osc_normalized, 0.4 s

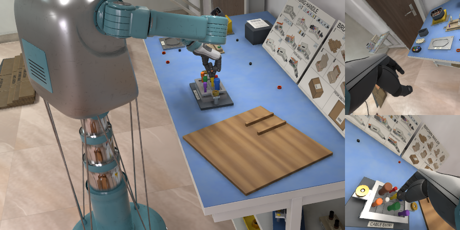R 461 -172 96, 1 0 -100, 66 -75 1, 0, tips 13 42 124, 16 52 126, 6 44 69. L 377 499 247, 0 0 -100, -87 -50 0, 26, tips 15 -18 124, 15 -75 125, 7 -43 74. Base. Camera -668 -1409 949, 51 68 -52, 77 -63 -8

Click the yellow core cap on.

[0.136, -0.002, 0.118, 0.000, 0.000, 0.000, 1.00, 0.000, 0.000, 0.000, 0.000, 0.020, 0.007, 0.003, 0.000, -0.001, 0.000, 0.000, 0.000, 0.000, 0.000, 0.000, 0.45, 0.000, 0.000, 0.000, 0.000, 0.000, 0.000, 0.000, 0.000, 0.000, 0.000, 0.000, 0.000]
